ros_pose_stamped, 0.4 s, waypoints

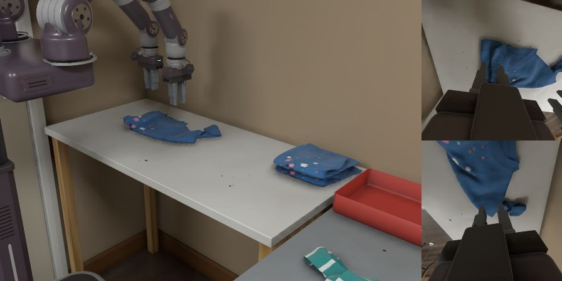R 513 -60 130, -1 0 -100, 100 0 -1, 28. L 559 149 132, 0 1 -100, 5 -100 -1, 26. Base. Camera -481 -1262 624, 64 67 -38, 72 -69 0
right_pose: {position: {x: 0.5133, y: -0.0598, z: 0.1305}, orientation: {x: -0.707, y: -0.708, z: 0.005, w: 0.003}}
right_gripper: {position: 0.0281}
left_pose: {position: {x: 0.5589, y: 0.1491, z: 0.1324}, orientation: {x: -1.000, y: -0.025, z: 0.002, w: 0.003}}
left_gripper: {position: 0.0257}
base: {forward: 0.0000, left: 0.0000, turn_left: 0.000}

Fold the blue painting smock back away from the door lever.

right_pose: {position: {x: 0.5140, y: -0.0603, z: 0.1300}, orientation: {x: -0.707, y: -0.708, z: 0.005, w: 0.003}}
left_pose: {position: {x: 0.5668, y: 0.1279, z: 0.1317}, orientation: {x: -1.000, y: -0.005, z: 0.003, w: 0.001}}
base: {forward: -0.0019, left: -0.0008, turn_left: 0.038}
